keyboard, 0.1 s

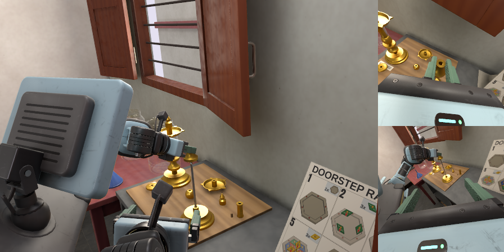R -81 357 525, 8 28 96, 99 11 -12, 110. L -41 432 986, 60 47 65, 73 0 -68, 22. Base. Camera 718, -3 34 94, 100 9 0

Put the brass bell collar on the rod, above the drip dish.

L> d1 f4 x13
